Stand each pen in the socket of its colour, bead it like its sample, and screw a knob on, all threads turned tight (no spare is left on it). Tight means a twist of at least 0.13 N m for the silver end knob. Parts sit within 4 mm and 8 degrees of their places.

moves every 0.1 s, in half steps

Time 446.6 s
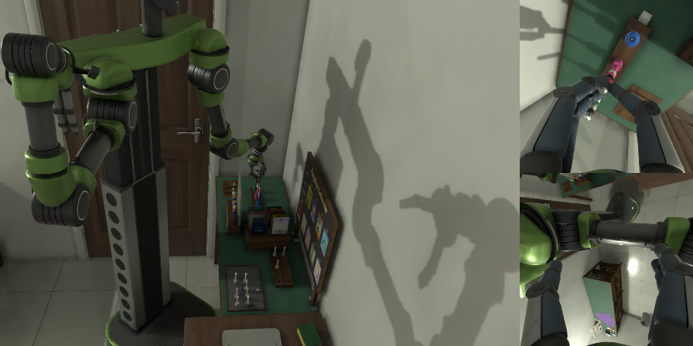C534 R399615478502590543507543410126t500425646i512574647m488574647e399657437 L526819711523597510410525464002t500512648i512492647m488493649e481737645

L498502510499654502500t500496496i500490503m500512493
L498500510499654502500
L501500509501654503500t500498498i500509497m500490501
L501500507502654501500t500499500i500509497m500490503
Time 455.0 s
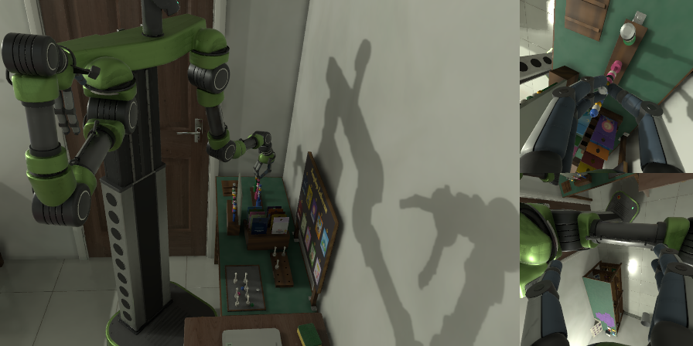C534 R400615478502590543507543410126t500425646i512574647m488574647e399657437 L528819711476597493592525529000t500509645i512492647m488494646e478738642

L501500494500630500500
L499500493498636499500
L499500493498636499500t500500501i500499500m500498500
L496500494498636499500m500496501
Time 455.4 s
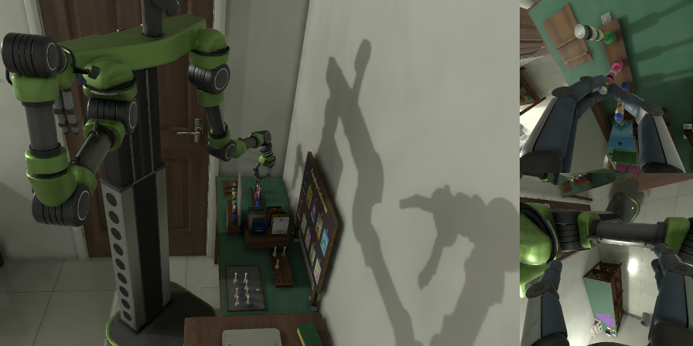C534 R399615478502590543507543410126t500425646i512574647m488574647e399657437 L528819710477597510588525460001t500510646i512491647m488492647e478737643

L495500496498636499500t500499502i500500499m500495501
L493500495498636499500t500497501i500502498
L493500497498636499500t500495500i500504498m500498500
L490502498498636499500t500493497i500505498m500502499
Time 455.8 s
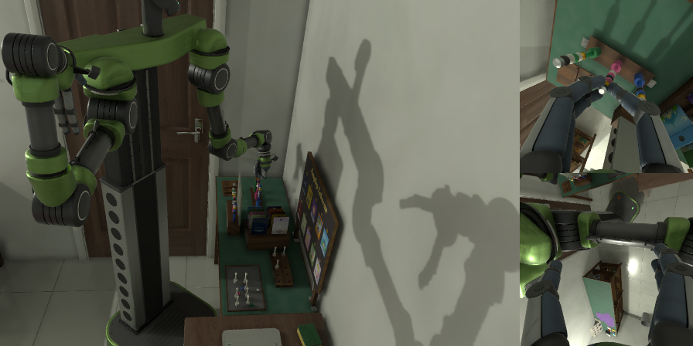C534 R400615478502590543507543410126t500425646i512574647m488574647e399657437 L528819710490597523539525411003t500510647i512490646m488489647e479737645

L489502500497636501500
L488500502499636502500
L490500502499632502500t500501499i500501501m500504500
L492500503499612502500t500502499i500502501m500506499
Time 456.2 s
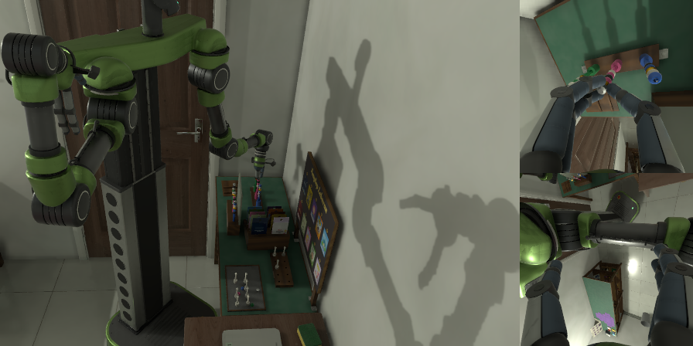C534 R399615478502590543507543410126t500425646i512574647m488574647e399657437 L526819710508597524470525408002t500510646i512490647m488491647e480737645

L495500502499584502500t500502498m500508499
L497500501497552501500i500505499m500507498
Lt500498498i500506498m500504499
L499500502500510500500t500495499i500506497m500499499
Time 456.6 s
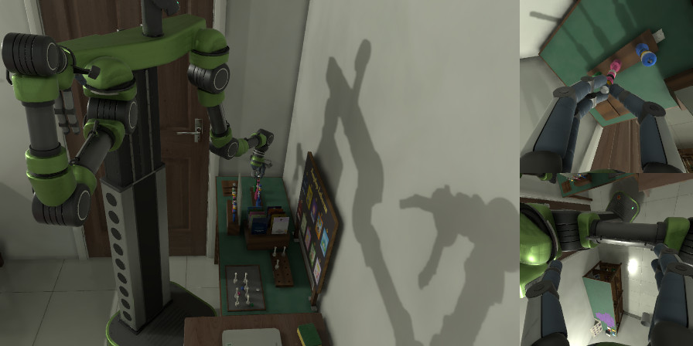C534 R400615478502590543507543410126t500425646i512574647m488574647e399657437 L526819710514597519444524421000t500512645i512492647m488496646e481736646

hold
hold
hold
Lt500498501i500501499m500495502
